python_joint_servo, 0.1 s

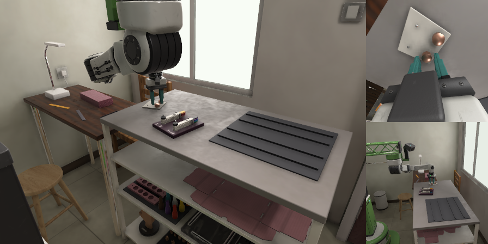R joints -83 73 85 70 -72 -89 -47, 735 398 887, 0 1 -100, 87 -50 0, 36. Torso joints 438. Base. Camera -81 -412 1321, 71 56 -44, 61 -79 -1
arm.servo_j([-1.453, 1.266, 1.485, 1.228, -1.249, -1.547, -0.815])
arm.gripper.move(0.036)
torso.move(0.438)
base.move(0.000, 0.000, 0.000)

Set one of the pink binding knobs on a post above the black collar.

arm.servo_j([-1.452, 1.251, 1.490, 1.220, -1.238, -1.536, -0.811])
arm.gripper.move(0.023)
